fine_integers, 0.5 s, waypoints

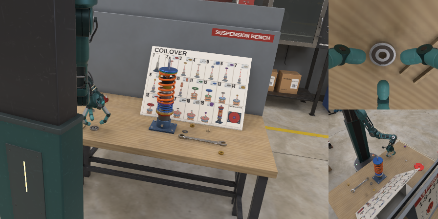R 464 153 33, 0 0 -100, -26 97 0, 52, tips 0 -35 140, 29 17 138, -30 17 139. Base. Camera -767 -550 692, 89 26 -37, 31 -95 9
46437,15337,3268,4142,-31096,5,5179,0,-3451,13956,2940,1697,13848,-2955,1706,13921,0,0,0

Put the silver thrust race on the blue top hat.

46344,15382,94,4151,-31121,-15,5222,0,-3382,13946,2935,1694,13947,-2958,1750,13933,13,0,-1
